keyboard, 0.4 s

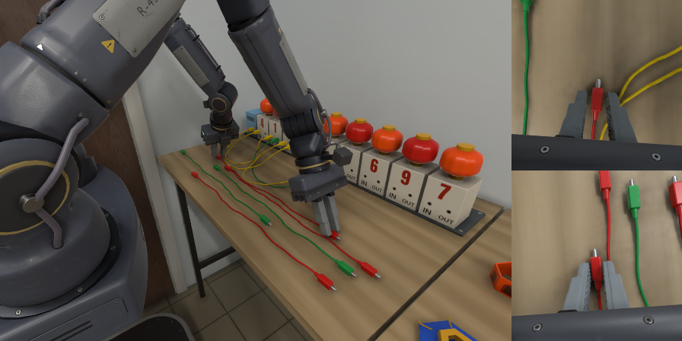R 134 359 429, 23 91 -35, -84 0 -55, 14. L -145 359 830, -21 91 37, 87 0 50, 21. Base. Camera 379, -2 46 89, 100 5 0

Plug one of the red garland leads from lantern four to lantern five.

R> r1 x14 L> r1 x21
